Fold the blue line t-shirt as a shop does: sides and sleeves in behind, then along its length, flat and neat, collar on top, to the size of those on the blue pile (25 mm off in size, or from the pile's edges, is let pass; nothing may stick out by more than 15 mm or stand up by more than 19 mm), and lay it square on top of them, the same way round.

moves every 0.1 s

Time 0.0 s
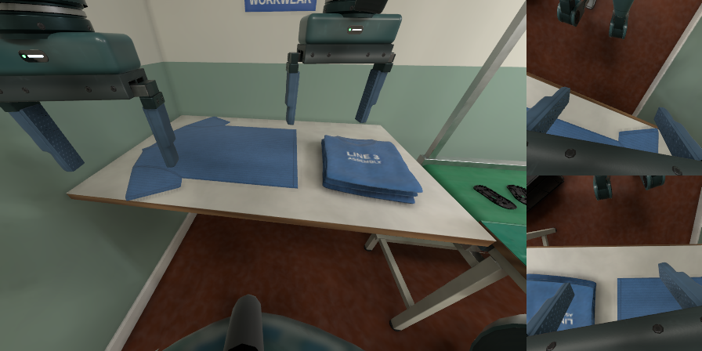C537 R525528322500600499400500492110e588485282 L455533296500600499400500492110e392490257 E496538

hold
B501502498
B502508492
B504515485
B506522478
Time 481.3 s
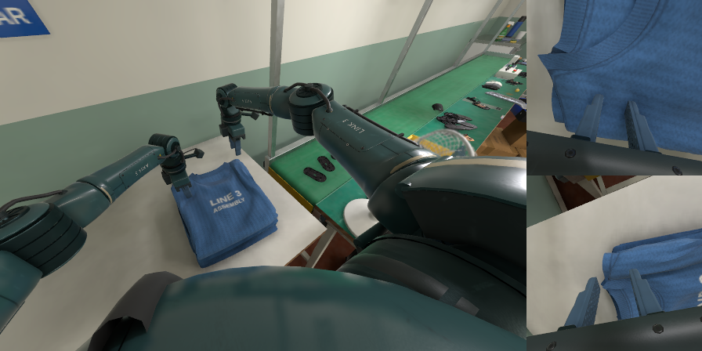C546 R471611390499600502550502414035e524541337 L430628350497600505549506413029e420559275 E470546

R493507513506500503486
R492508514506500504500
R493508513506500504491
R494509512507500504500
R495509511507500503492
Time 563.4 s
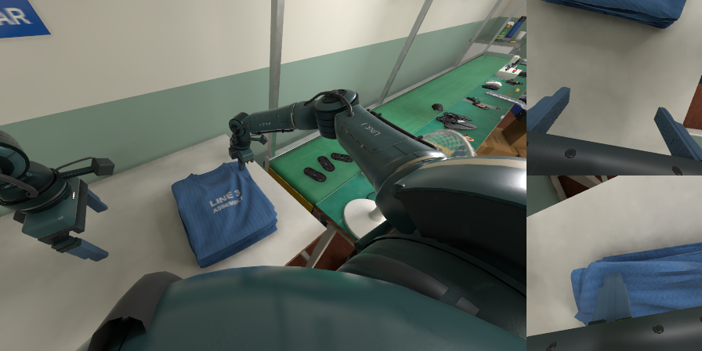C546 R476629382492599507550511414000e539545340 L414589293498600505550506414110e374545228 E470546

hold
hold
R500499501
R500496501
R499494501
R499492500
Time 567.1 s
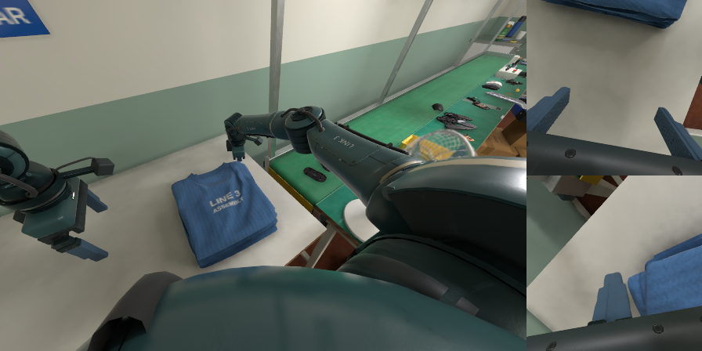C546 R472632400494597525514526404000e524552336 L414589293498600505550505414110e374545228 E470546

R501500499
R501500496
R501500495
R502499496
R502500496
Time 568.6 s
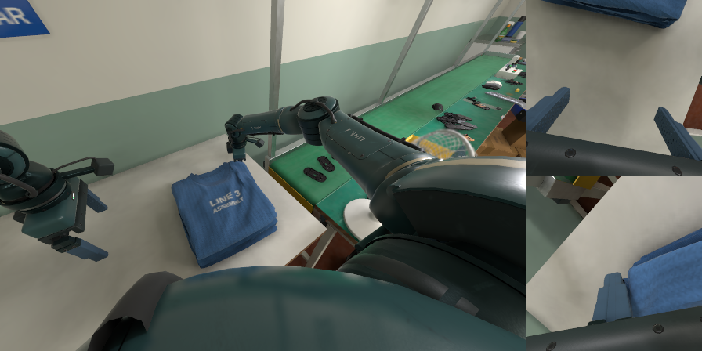C546 R473631396494597525514526404000e531548338 L414589293498600505550505414110e374545228 E470546

R500498498
R501499498
R501500498
R501500498
R501499498
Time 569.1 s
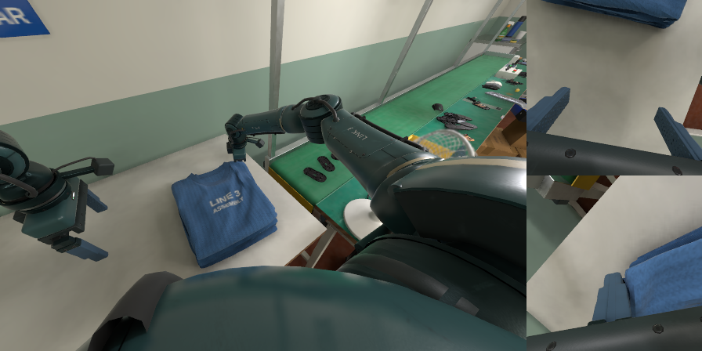C546 R474630394495597525514526404000e532547339 L414589293498600505550505414110e374545228 E470546

R501499498e500494501
R500500498e500495500
R500500498
hold
R500500500
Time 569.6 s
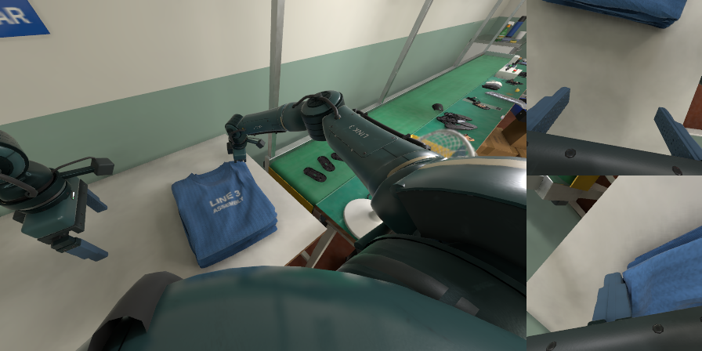C546 R474630393495597525514526404000e532546339 L414589293498600505550505414110e374545228 E470546

hold
hold
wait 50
R500500503
R500500506
R499500507
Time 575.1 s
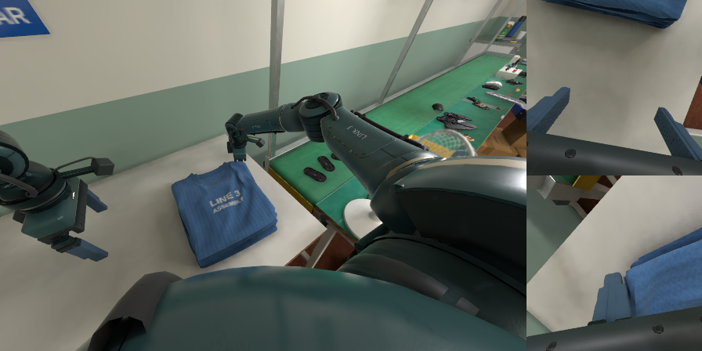C546 R474630395495597525514526404000e531546339 L414589293498600505550505414110e374545228 E470546

R499500507
R499500506
R499500505
R499499505
R498497505501501500510
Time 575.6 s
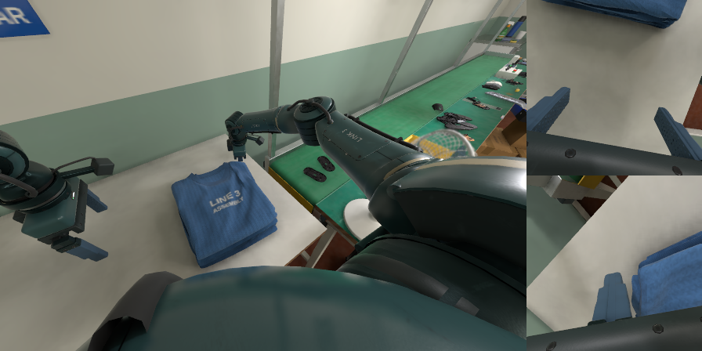C546 R473630398495597525514525404000e529548338 L414589293498600505550505414110e374545228 E470546

R498491504501500500508
R498483503500500500507
R499476503
R499474501499499499505
R499477498497495499500
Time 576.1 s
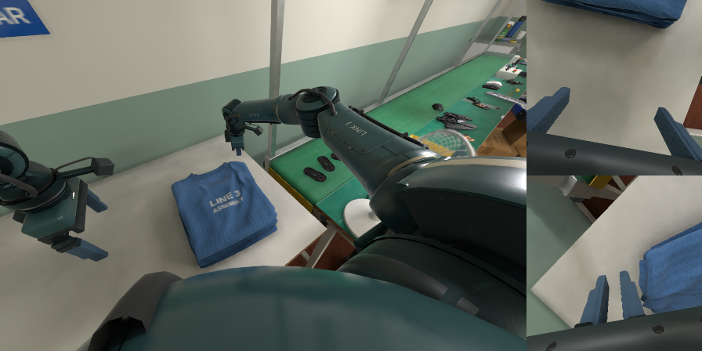C546 R472619399495597524515525404016e529543338 L414589293498600505550505414110e374545228 E470546

R499482494493490499504
R501484490491487498500
R501486486491487498505
R501487483492487498500
R501488480492487498505
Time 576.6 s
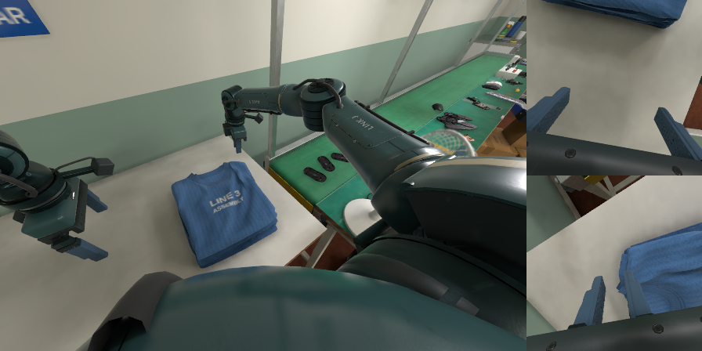C546 R473611392494600508538510408029e530540339 L414589293498600505550505414110e374545228 E470546

R502490477492487498500
R502493476492488498500
R502496485495493498500
R500499494
R500500499499500500500
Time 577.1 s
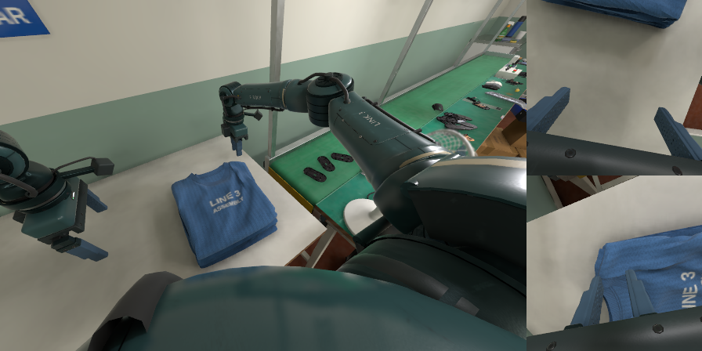C546 R473608385497600499550501414030e533538339 L414589293498600505550505414110e374545228 E470546

hold
hold
R507500486
R515500472
R520499466
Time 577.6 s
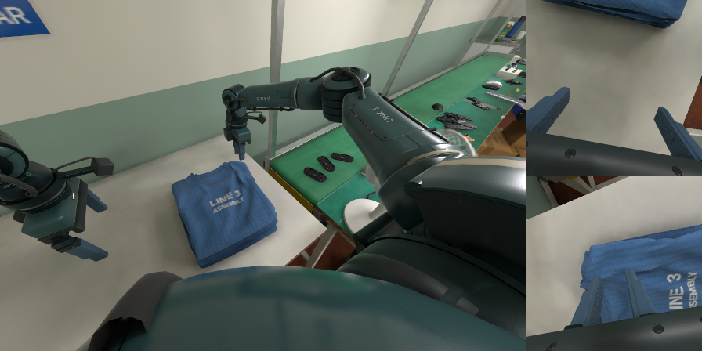C546 R478608377497600498550500414030e540536340 L414589293498600505550505414110e374545228 E470546

R519498465
R519499465500500500500
R518499468
R512500480
R504500493
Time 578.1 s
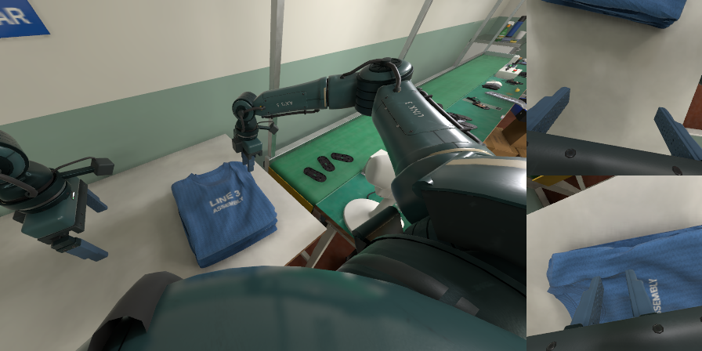C546 R486608362496600499550501414030e556532340 L414589293498600505550505414110e374545228 E470546

hold
hold
R508499486e510494498
R516499471
R520499465
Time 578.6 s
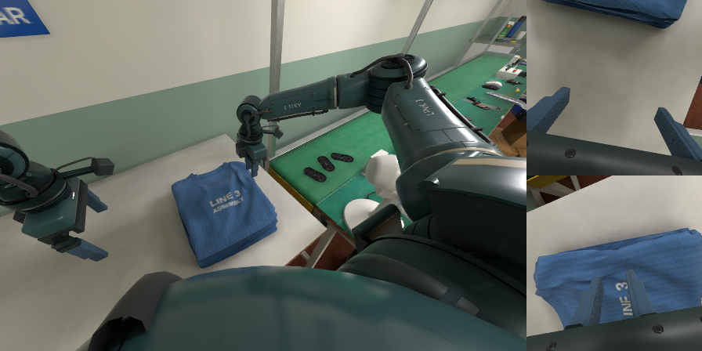C546 R490608354496600498550500414030e561530339 L414589293498600505550505414110e374545228 E470546

R519499465
R519499466
R518499468
R511499480
R504500493
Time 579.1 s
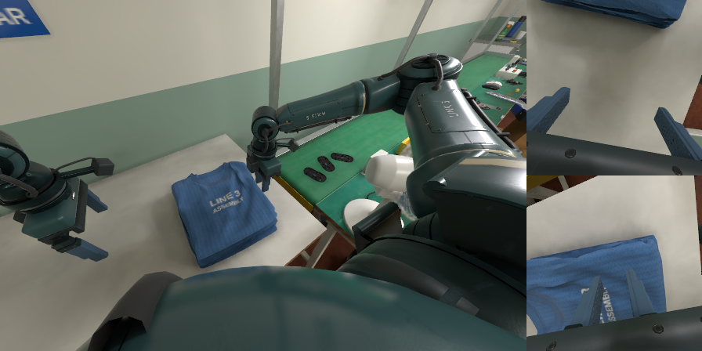C546 R498607340496600498550501414030e572530336 L414589293498600505550505414110e374545228 E470546

hold
hold
R500501495501492500500
R501502491501484500500
R502503490501481499500e499498500
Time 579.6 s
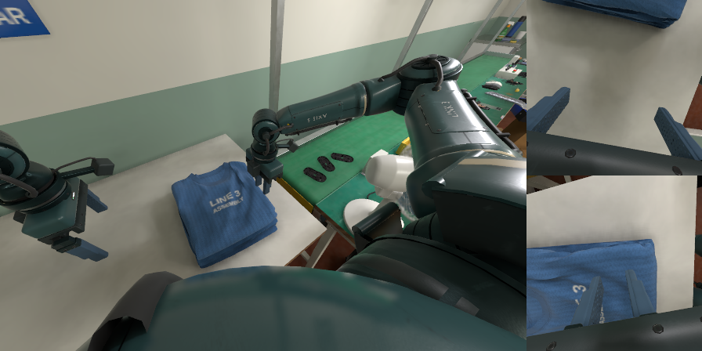C546 R499608338497600499563501422030e573530336 L414590293498600505550505414110e374545228 E470546

R502503490501481499500e499497500
R501503490501481500500
R502504491501481500500
R502505492501481499500 L500500500
R502505491501481499500
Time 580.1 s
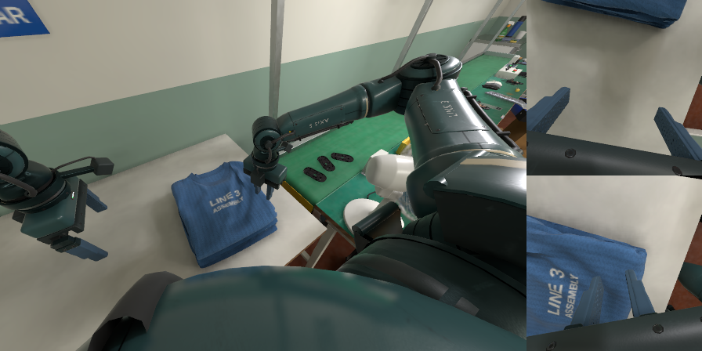C546 R500609333498600499584502446030e572530336 L414589293498600505550505414110e374545228 E470546

R501504491501481500500
R501504492501481500503
R502505493501482499500
R502506494501482499500
R501506494501481500500e498498500
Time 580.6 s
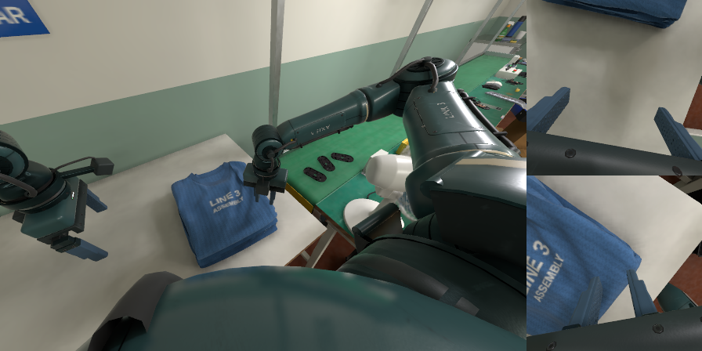C546 R501612329499600501598502482033e572531336 L414589293498600505550505414110e374544228 E470546

R501506494501481500500
R500505494501481500500
R501506495501481499500
R501506496501481499500
R501506496501481500500
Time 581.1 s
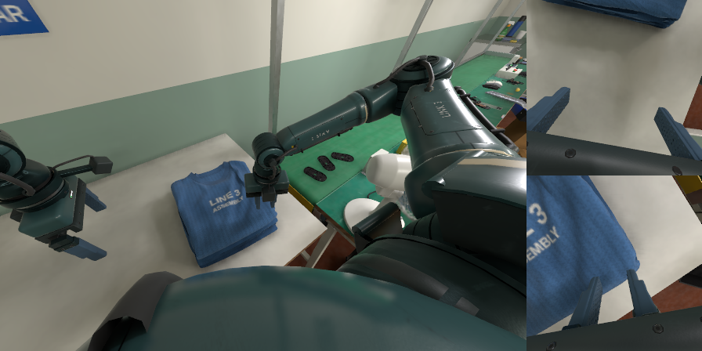C546 R501615326499600502598501518033e571530336 L414588293498600505550505414110e374544228 E470546

R500506496501482500500
R501507497501482499500
R501507499501481499500
R500506499500483500500e498499501
R500506499500489500500
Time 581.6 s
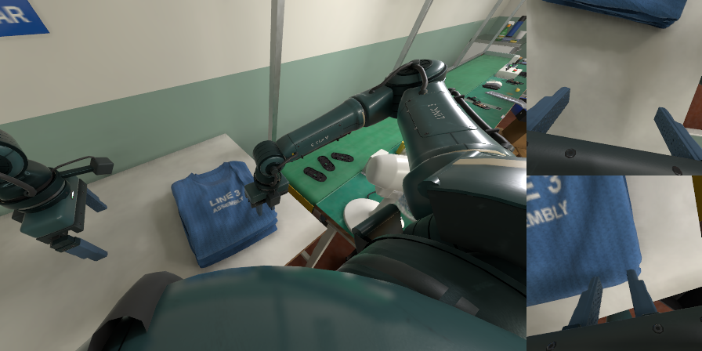C546 R501619325498600502587501549033e570532337 L414589293498600505550506414110e374545228 E470546

R500507499
R501509499
R500508500
R500508500
R500509500
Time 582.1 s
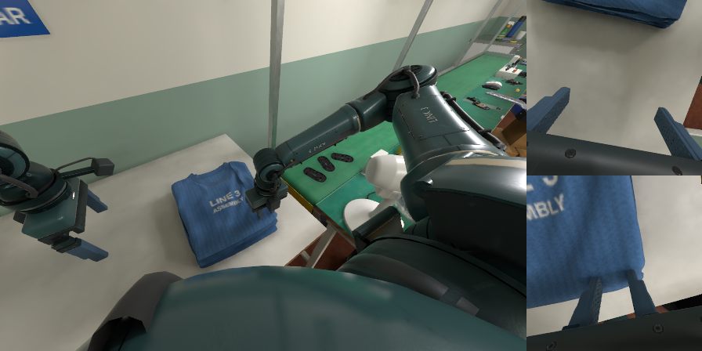C546 R502624324498600502586500550033e568534337 L414590293498600505550505414110e374545228 E470546

R500510500
R500510500
R500510500
R500509499
R500506500
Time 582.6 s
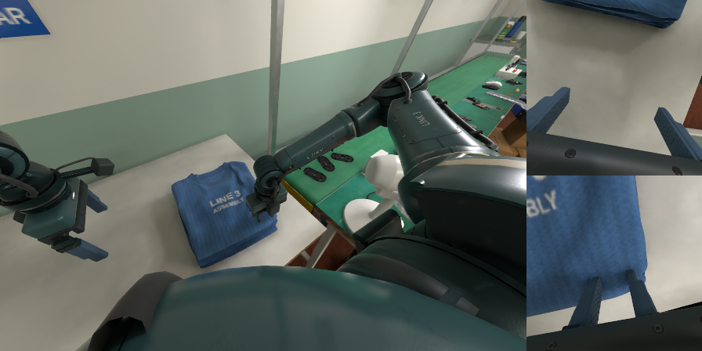C546 R502628324498600503586500550033e567537338 L414590293498600505550506414110e374545228 E470546

hold
hold
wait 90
R500501500
R500496500
R500490500
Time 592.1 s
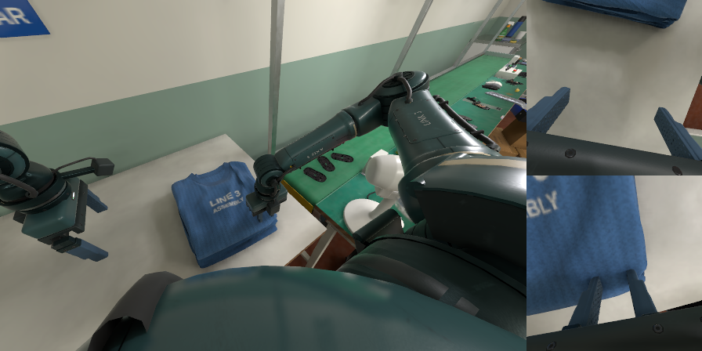C546 R502627324498600502586500550033e567537338 L414590293498600505550505414110e374545228 E470546

R500487500
R500486500
R501488500e504490499
R500489500500501500503
R500490500500508500503
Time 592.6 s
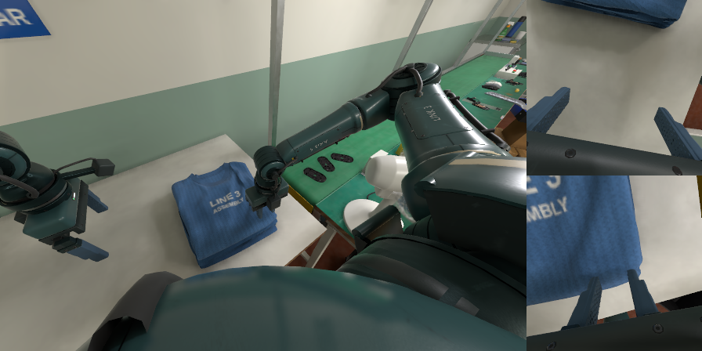C546 R502621324498600502587500549036e569533337 L414590293498600505550505414110e374545228 E470546

R500491500499515500500
R500491501499519501500
R499491502499519501500
R500492503499519500500
R500492503499519500500
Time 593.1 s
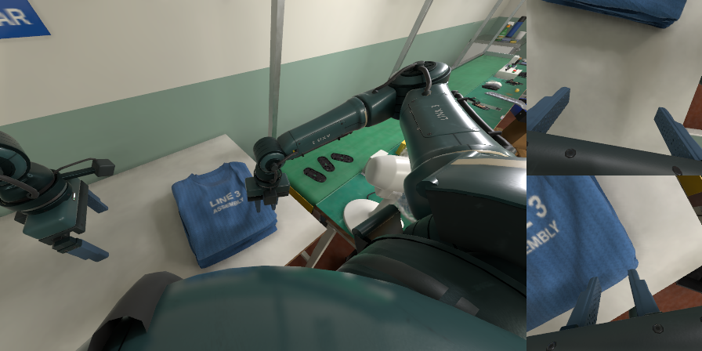C546 R502616325498600501599501516036e571532336 L414590293498600505550505414110e374545228 E470546

R499492503499519500500
R499492504499519500503e501496499
R499493505499519501500e502495499
R499493506499518501500
R500493506499518500500
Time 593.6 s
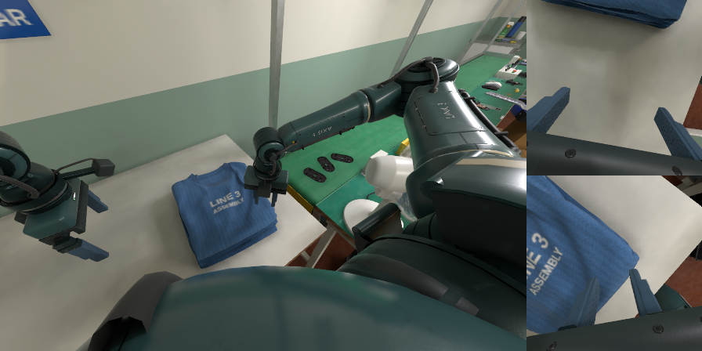C546 R501612328498600500598502481039e572531336 L414590293498600505550505414110e374545228 E470546

R499494506499519500500
R498493507499519500500
R499494507499519500500
R499495508499519501503
R499495508499519501500
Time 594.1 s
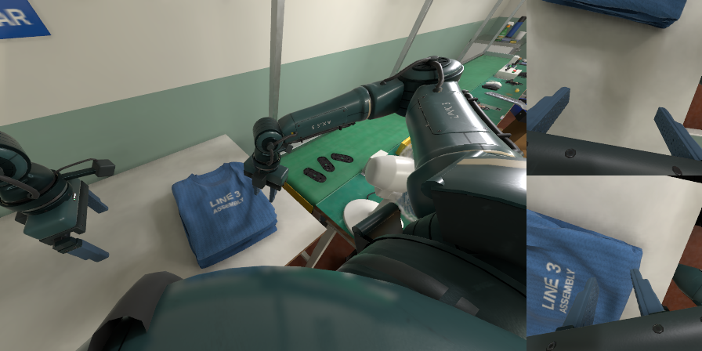C546 R500609332497600499585502447042e573530336 L414590293498600505550505414110e374545228 E470546

R499496509499518500500e501495499
R498496509499518500500
R498496509499519500500
R498496510499519501500
R498498511499518501503
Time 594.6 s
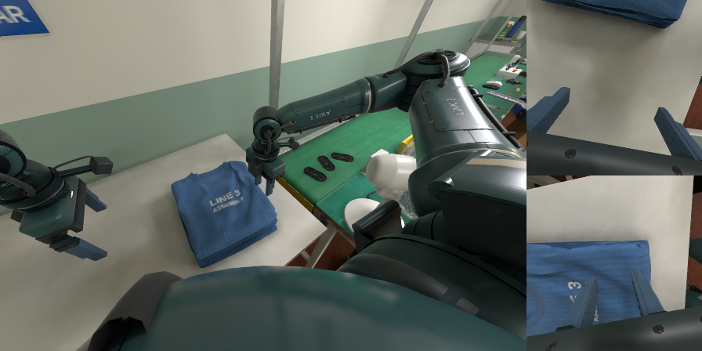C546 R499605337497600499561501421042e573528335 L414589293498600505550506414110e374544228 E470546

R498499510499517500500
R499500506499511500500
R500500502500504500500
hold
hold
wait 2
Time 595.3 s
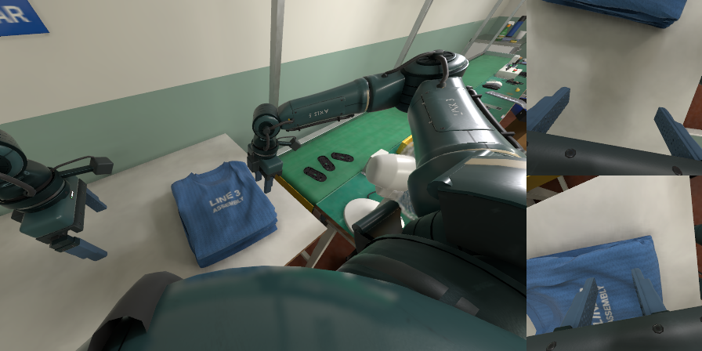C546 R499605339497600498550500414045e573528335 L414589293498600505550505414110e374544228 E470546

R494500510500500500507
R488500521500500500516
R485500525
R485500525500500500511
R486500525
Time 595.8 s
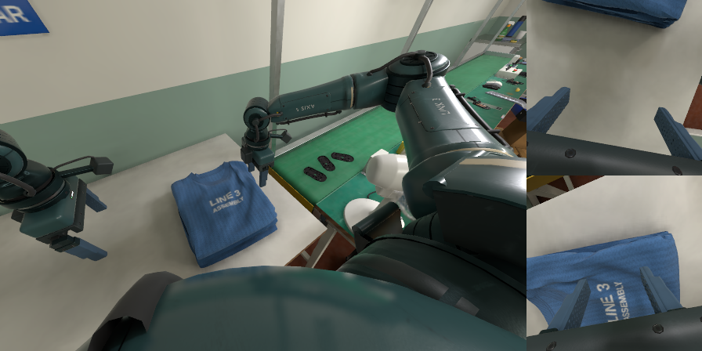C546 R493605349497600498550500414068e567529337 L414589293498600505550505414110e374544228 E470546

R486500525500500500509e483498504
R486500525
R487500524
R492500514
R497499505
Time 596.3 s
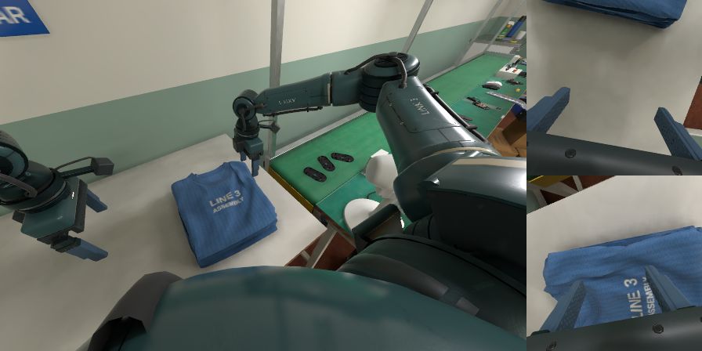C546 R487606360497600498550500414077e558530339 L414589293498600505550505414110e374545228 E470546

hold
hold
R501491501500500500506
R503482501500500500513
R504477501
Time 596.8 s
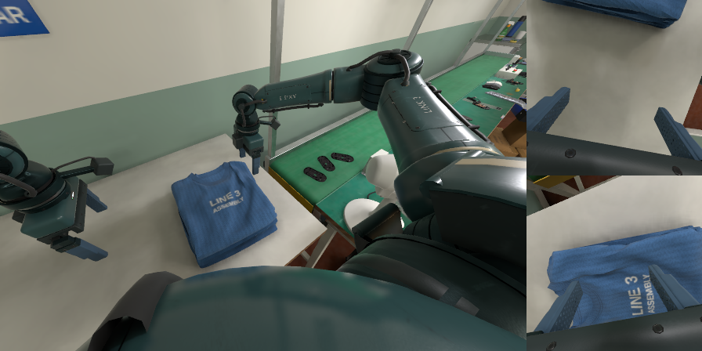C546 R487603361497600498550500414086e559528339 L414589293498600505550505414110e374545228 E470546

R504478501500500500506
R503478501
R503479501500500500507
R503478501
R504478501500500500507
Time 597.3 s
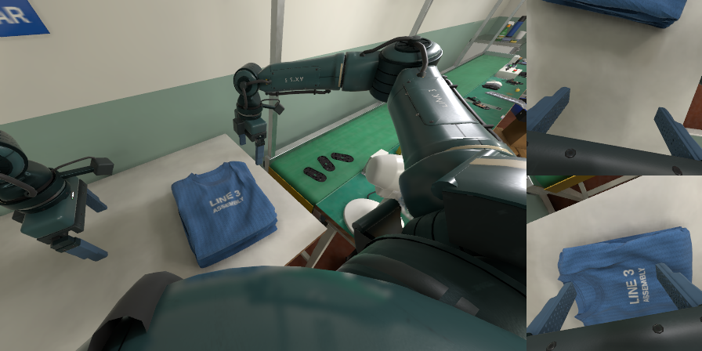C546 R489590361496600498550500414103e561524338 L414589293498600505550505414110e374545228 E470546

R504478501
R503480501
R501488501
R501496501
R500500500
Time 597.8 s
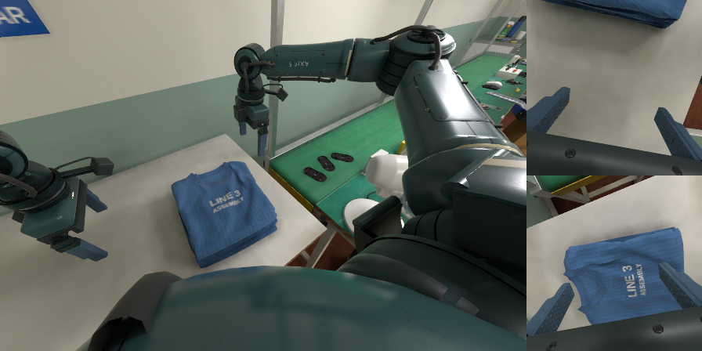C546 R490582362496600498550500414110e563521337 L414589293498600505550505414110e374545228 E470546

hold
hold
hold
hold
hold
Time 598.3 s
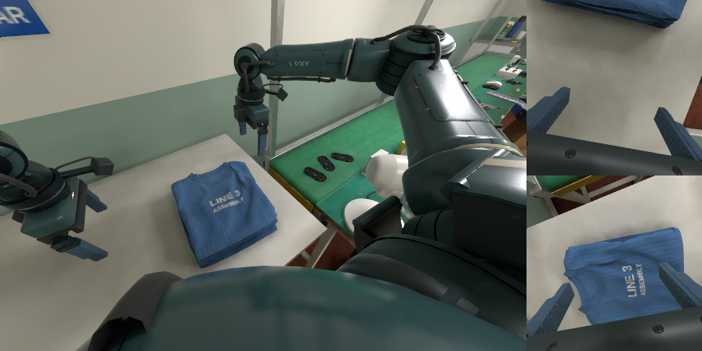C546 R490582362496600498550500414110e563521337 L414589293498600505550505414110e374545228 E470546

hold
hold
hold
hold
hold
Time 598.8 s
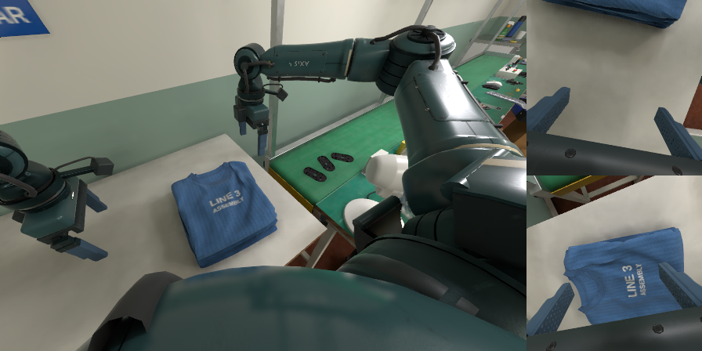C546 R490582362496600498550500414110e563521337 L414589293498600505550505414110e374545228 E470546

done
